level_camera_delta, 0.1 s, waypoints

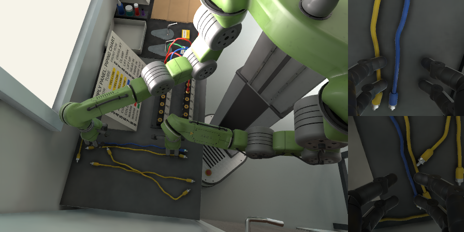R -300 909 273, 5 100 -2, -27 0 -96, 22, tips 18 -19 146, 18 19 147, -18 19 146, -18 -19 146. L 20 960 254, 0 100 -1, 3 1 100, 46, tips 18 28 147, 18 -35 146, -18 -35 146, -18 27 147. Base. Camera 1776, 3 92 39, 100 -3 0

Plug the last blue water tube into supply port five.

R500500499500500500500t500500500i500500500m500500500r500500500 L501502500501500501505t500500500i500495500m500495500r500501500 B500500500
